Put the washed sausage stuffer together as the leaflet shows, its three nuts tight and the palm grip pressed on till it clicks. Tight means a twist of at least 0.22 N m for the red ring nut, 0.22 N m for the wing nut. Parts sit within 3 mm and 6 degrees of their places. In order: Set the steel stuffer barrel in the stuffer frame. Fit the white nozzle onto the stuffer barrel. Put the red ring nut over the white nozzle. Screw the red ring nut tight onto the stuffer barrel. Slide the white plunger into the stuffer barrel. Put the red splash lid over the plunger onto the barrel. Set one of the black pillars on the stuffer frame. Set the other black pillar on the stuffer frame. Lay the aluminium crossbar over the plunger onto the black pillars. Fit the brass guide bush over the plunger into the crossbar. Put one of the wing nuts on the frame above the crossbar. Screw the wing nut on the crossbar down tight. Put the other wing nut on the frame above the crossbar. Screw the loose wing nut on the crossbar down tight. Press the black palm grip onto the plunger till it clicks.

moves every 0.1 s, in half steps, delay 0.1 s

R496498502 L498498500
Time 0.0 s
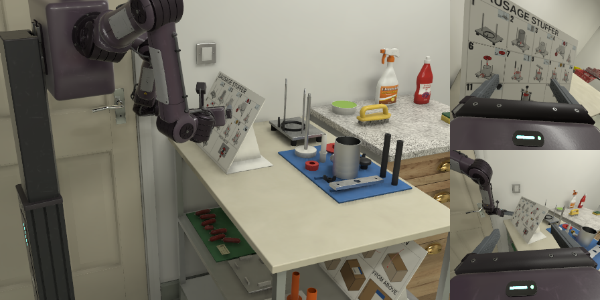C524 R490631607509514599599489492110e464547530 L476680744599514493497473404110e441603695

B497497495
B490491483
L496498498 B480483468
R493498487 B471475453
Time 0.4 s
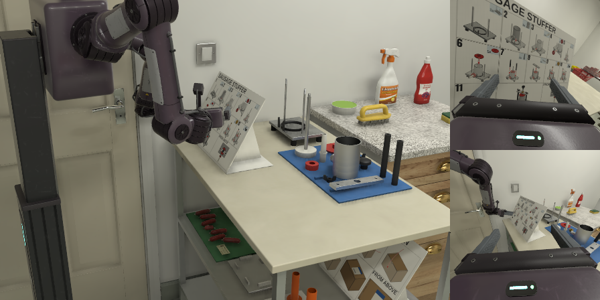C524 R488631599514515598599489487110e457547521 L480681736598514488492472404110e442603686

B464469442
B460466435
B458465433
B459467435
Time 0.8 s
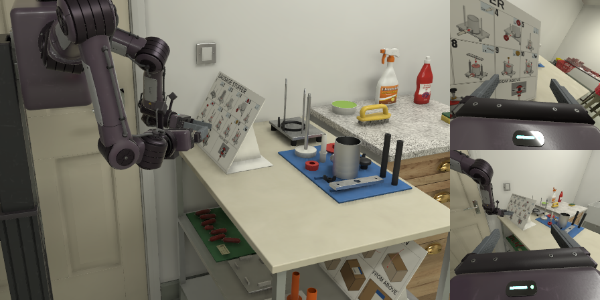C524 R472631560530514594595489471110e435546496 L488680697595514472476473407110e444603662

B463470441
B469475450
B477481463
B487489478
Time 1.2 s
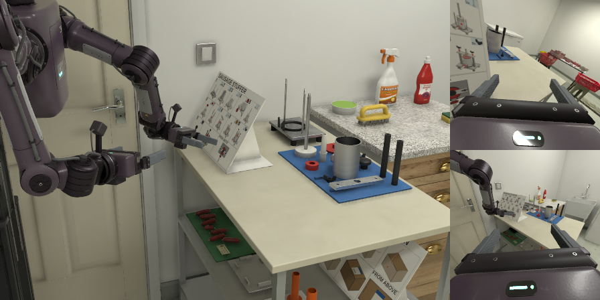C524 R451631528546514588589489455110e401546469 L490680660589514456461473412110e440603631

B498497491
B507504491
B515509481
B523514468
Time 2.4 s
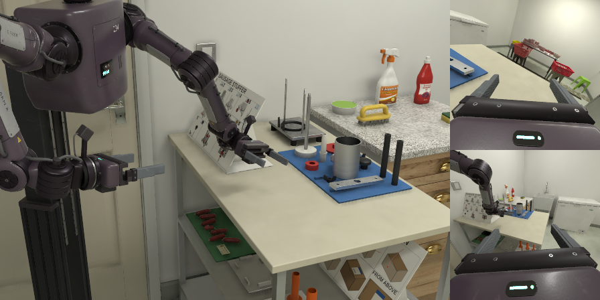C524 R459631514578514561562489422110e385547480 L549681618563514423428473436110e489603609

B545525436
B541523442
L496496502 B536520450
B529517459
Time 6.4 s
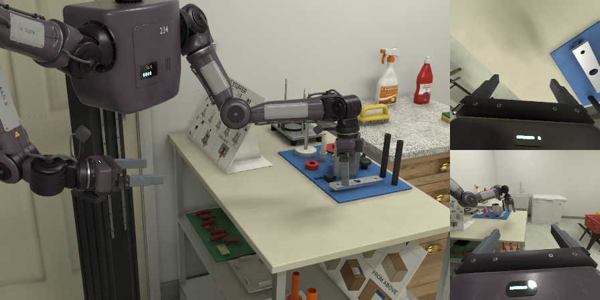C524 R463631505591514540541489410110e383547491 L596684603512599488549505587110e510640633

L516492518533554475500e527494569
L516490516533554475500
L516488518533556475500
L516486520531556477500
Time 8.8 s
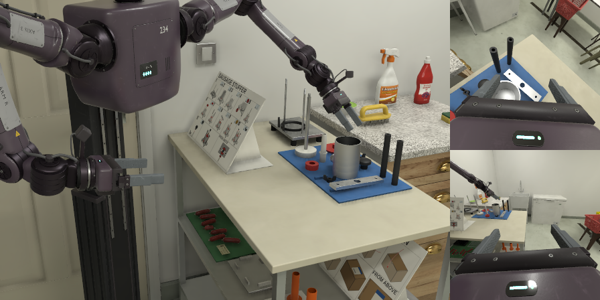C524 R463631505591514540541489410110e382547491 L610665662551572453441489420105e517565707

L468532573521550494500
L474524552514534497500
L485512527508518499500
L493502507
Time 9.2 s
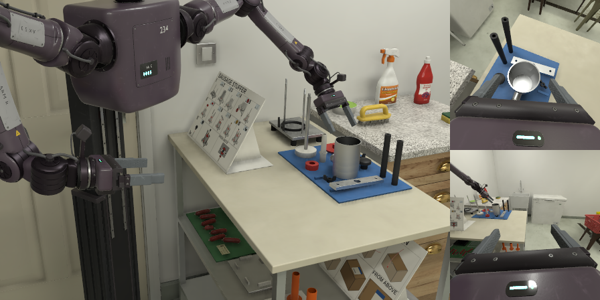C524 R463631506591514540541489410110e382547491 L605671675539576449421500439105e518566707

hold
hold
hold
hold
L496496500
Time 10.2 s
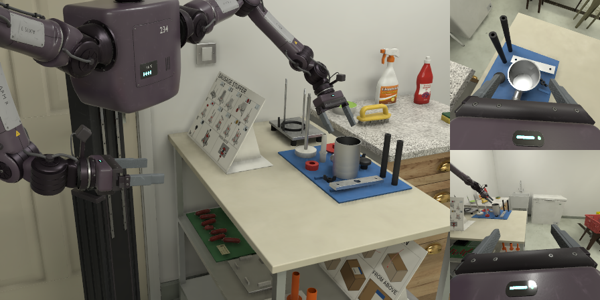C524 R463631505591514540541489410110e382547491 L605671674539576449421500439105e518566707

L512534483
L518542480
L514542483
L509534487
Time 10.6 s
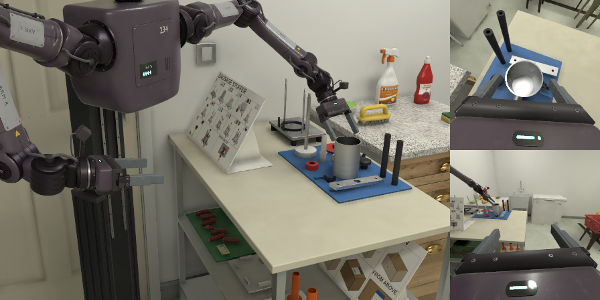C524 R463631505591514540541489410110e382547491 L608678671539576449421500439105e518578708

L505520488
L501512492
L498504496
hold
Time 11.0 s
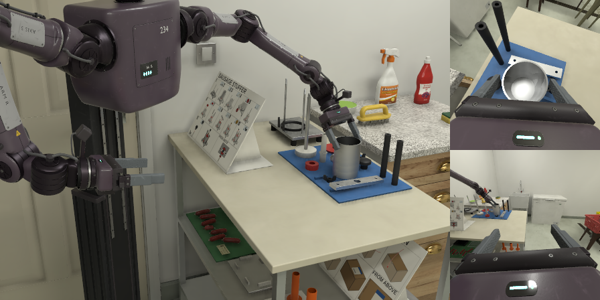C524 R463631505591514540541489410110e382547491 L610684668539576449421500439105e517589707

hold
L496498500500500500475
hold
hold
hold
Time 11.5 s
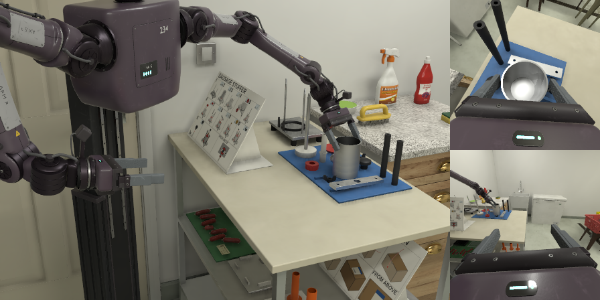C524 R463631505591514540541489410110e382547491 L610684668539576449421500439101e517589707

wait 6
L496496500
hold
hold
L494478501500498500500
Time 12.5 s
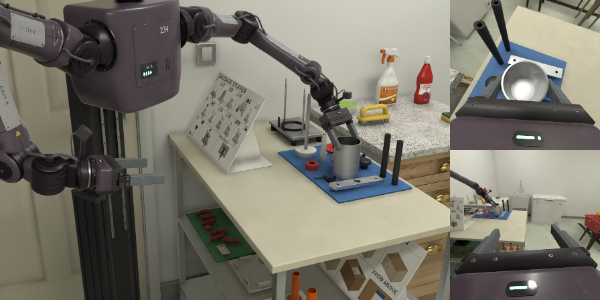C524 R463631506591514540541489410110e382547491 L610684668539576449421500439089e517589707

L487462505502494502500
L471456507504484502500
L445464508505474507500
L430472511503468510500
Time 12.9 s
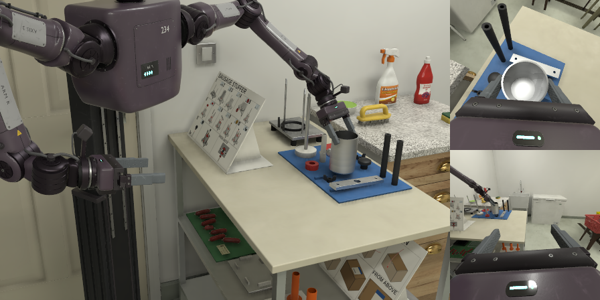C524 R464630506591515540541488410110e382547491 L606679670542579454427499432089e518575708

L436474517503466508500
L437478525505466509500
L438478532505464507500
L440476536503464506500
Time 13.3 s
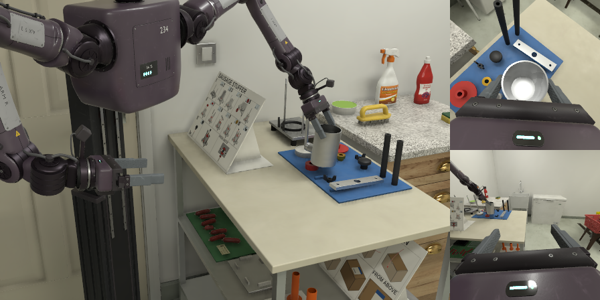C524 R463631505591514540541489410110e382547491 L592674674547583469448498415089e518555703

L442476536503466506500
L445476540504466504500
L447476543504464502500
L451476547504464500500
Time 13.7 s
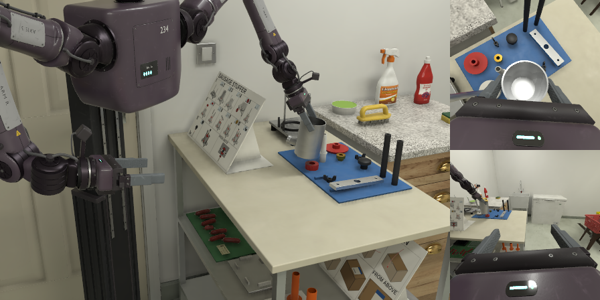C524 R463631506591514540541489410110e382547491 L579670684551585487477499403089e513541700

L452476551504464500500
L454476553502464498500
L456474554502464498500
L460476558504466498500
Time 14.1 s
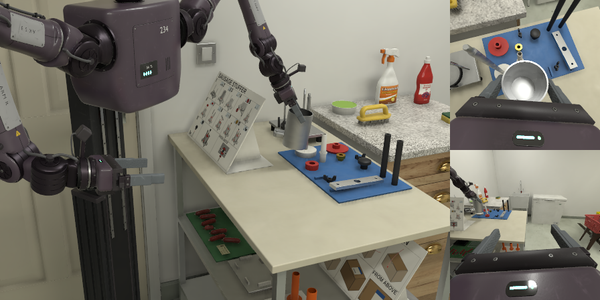C524 R463631506591514540541489410110e382547491 L570666695553585501502501400089e510535698

L463476560505466494500
L463476560503464492500
L465476563503464494500
L469476563503466492500
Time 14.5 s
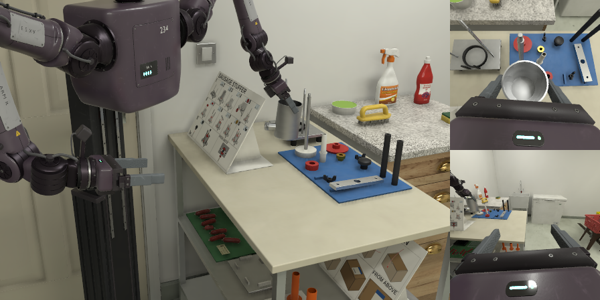C524 R463631506591514540541489410110e382547491 L563661708553583518529502404089e506531697

L473476566503466490500
L477476568503466490500
L478478572503468490500
L481478580503478492500
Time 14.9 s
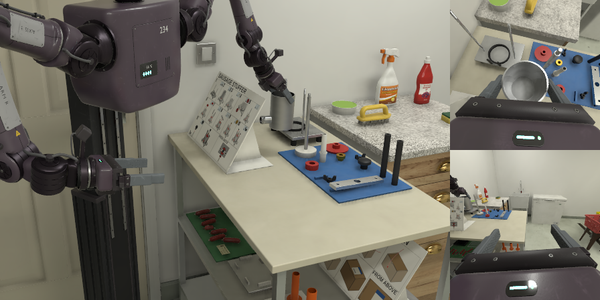C524 R463631506591514540541489410110e382547491 L558657723552579533553501415089e502528697

L486478591502486496500
L498482598
L508488599502498498500
L524492597
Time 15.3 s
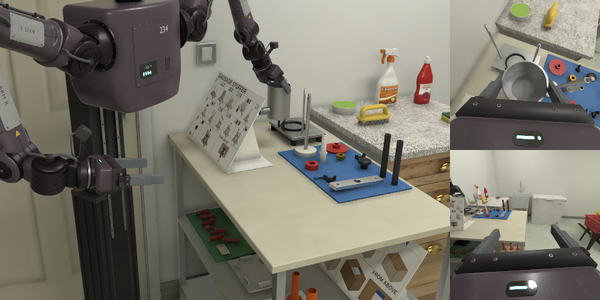C524 R463631506591514540541489410110e382547491 L557655744551577538561499421089e501529698

L538498593
L554506580
L561514567
L555512548
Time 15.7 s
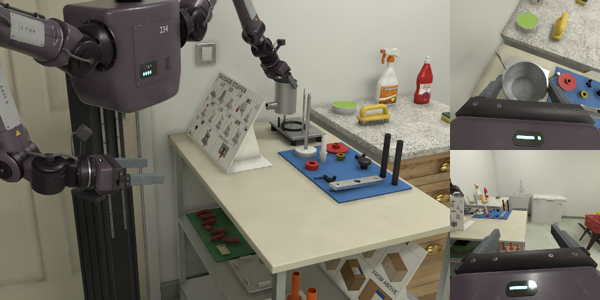C524 R463630506591515540541489410110e382547491 L570657766551577539561500421089e506542705

L539506530
L517498512
hold
L494490497
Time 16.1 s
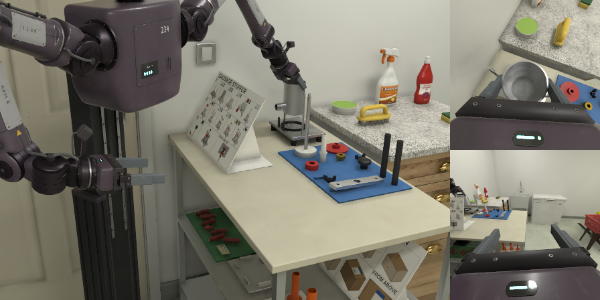C524 R463630506591515540541489410110e382547491 L576660770551577539561500421089e508547707

hold
L498494500
hold
L496496500
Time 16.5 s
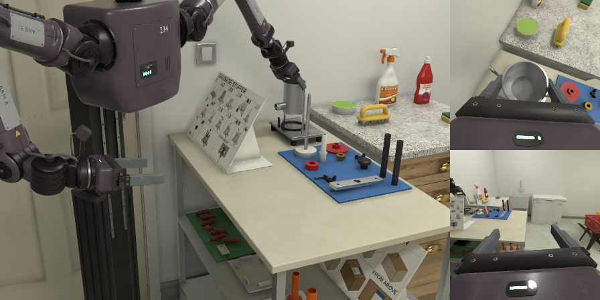C524 R463631506591514540541489410110e382547490 L576659770551577539561500421089e508547707

L498498500500500500500
L498504500
L498514498500500500500
L496528498
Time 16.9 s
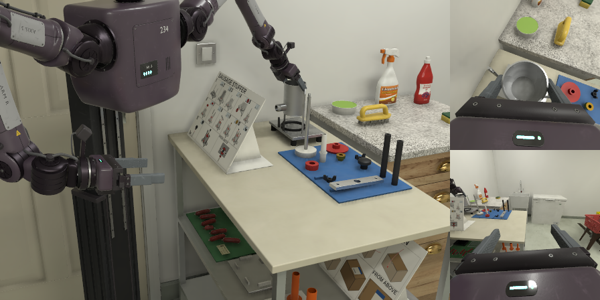C524 R463631506591514540541489410110e382547490 L576661770551577539561500421089e509548707

L496544500500500500500
L496550500
L496542498
L494528497
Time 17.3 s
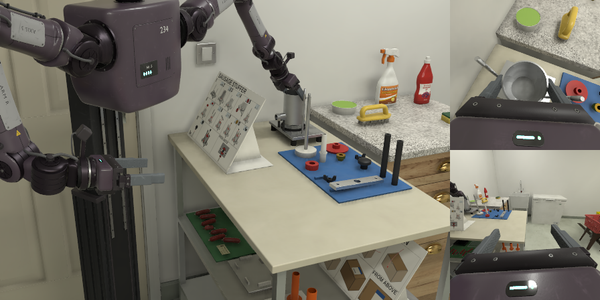C524 R463630506591515540541489410110e382547491 L577672770551577539561500421089e511556709

L494514497
L494502497
hold
hold
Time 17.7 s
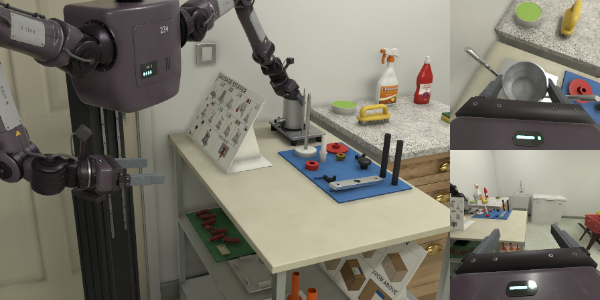C524 R463631506591514540541489410110e382547490 L576676770551577539561500421089e512561710

hold
L498498500500500500514
hold
hold
hold
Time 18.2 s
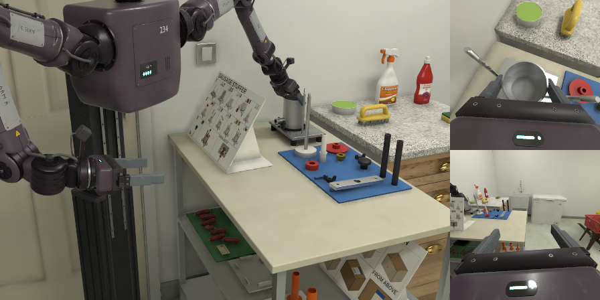C524 R463631505591514540541489410110e382547490 L576676770550577539561500421089e512561710

hold
hold
hold
hold
L489484493
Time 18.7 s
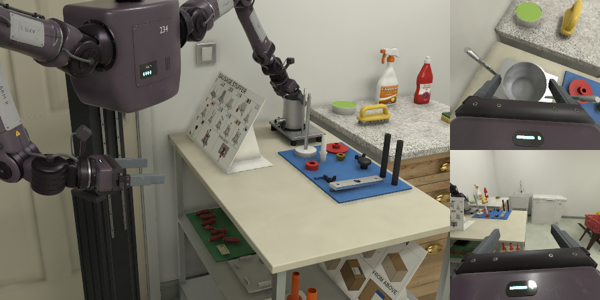C524 R463631506591514540541489410110e382547490 L576676770550577539561500421103e512561710

L479466486
L466444476
L459430468
L462420462502502498500
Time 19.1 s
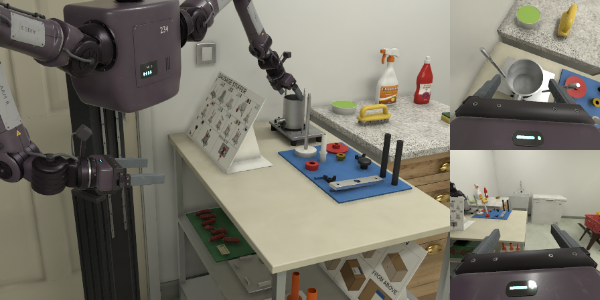C524 R463631506591514540541489410110e382547490 L570665766550577539561500421103e509548707

L471422455505502494500
L506432444512502485500
L545446432518504478500
L566456427519504474500
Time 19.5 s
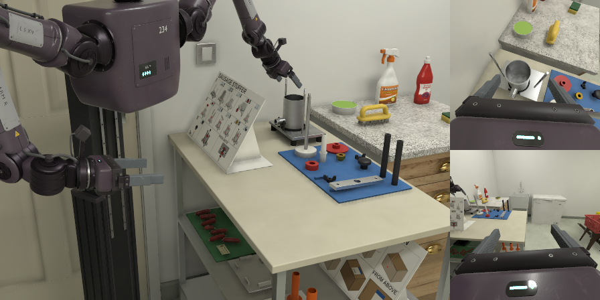C524 R463631505591514540541489410110e382547490 L570652755557570543560501420103e505536702

L572460425515500471500
L574464423509496471500
L573466423503494470500
L573470423497490470500
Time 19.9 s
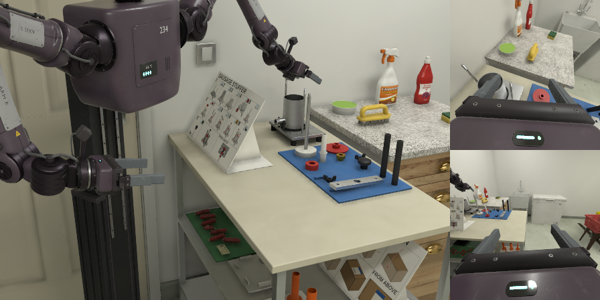C524 R463631505591514540541489410110e382547491 L588642736571550550561494421103e504537703

L573476423487484468460
L566486425475476467460
L556498426465470466460
L540514426459466468500
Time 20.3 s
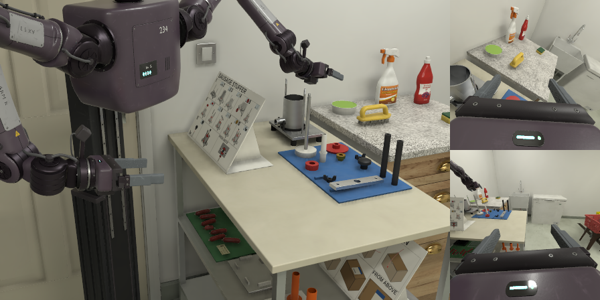C524 R463631505591514540541489410110e382547491 L603640719572541555569465436103e506552710

L522532430455464469500
L508552428458464475460
L498568425466466482460
L494578427477472490471
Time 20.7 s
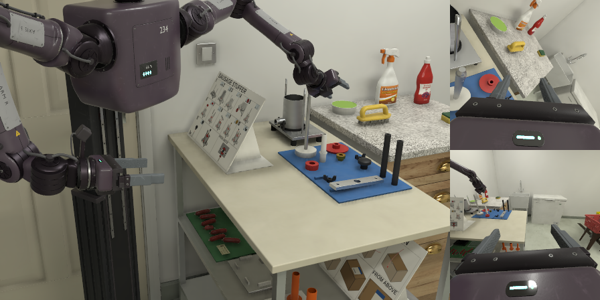C524 R463631506591514540541489410110e382547491 L606649704566546560572439467063e512568711

L491584433490480497500
L490588439504486502500
L488590444517494510500
L483590456530502517500
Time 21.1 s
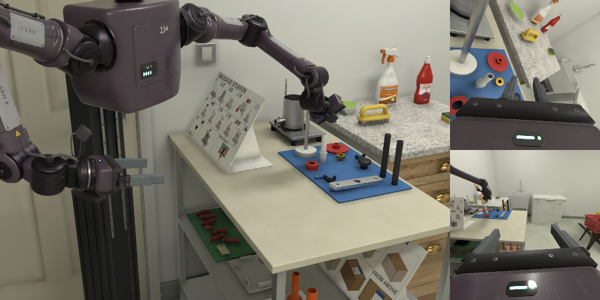C524 R463631505591514540541489410110e382547491 L605668689558547566575437480034e524591701

L477584469544510523500
L469570491552518524500
L461552510556524526500
L451536529556528526500
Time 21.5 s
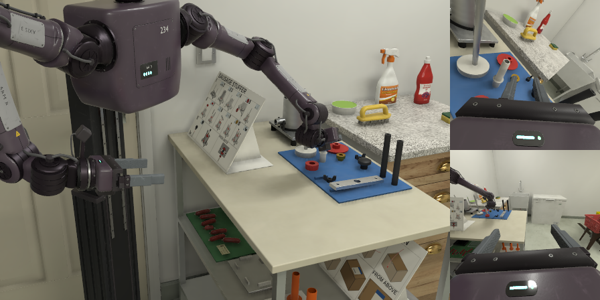C524 R463631505591514540541489410110e383547491 L598686685559529575580467450034e529609686

L448526539552530524500
L456518536542524519500
L469512525529516513500
L483506512515508508500
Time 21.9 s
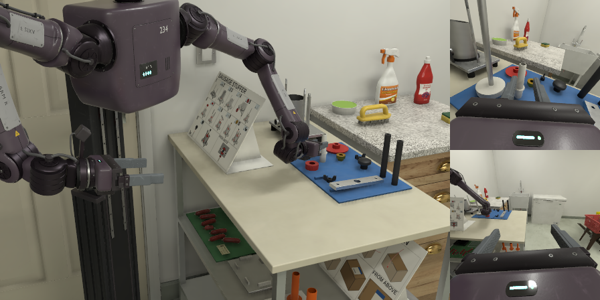C524 R463631506591514540541489410110e382547491 L590691692569515571572496431034e530609685

hold
hold
hold
hold
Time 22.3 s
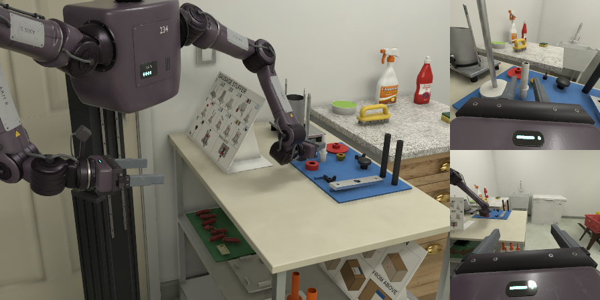C524 R463631505591514540541489410110e382547491 L589691693570513570571500429034e530609684

hold
L498500504
L500500504
L500500502
hold
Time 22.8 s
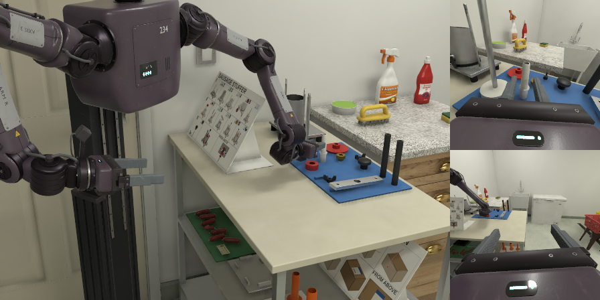C524 R463631505591514540541489410110e382547491 L589692693570514570571500429034e530609684

hold
hold
L507506511
L516512520
L523516527
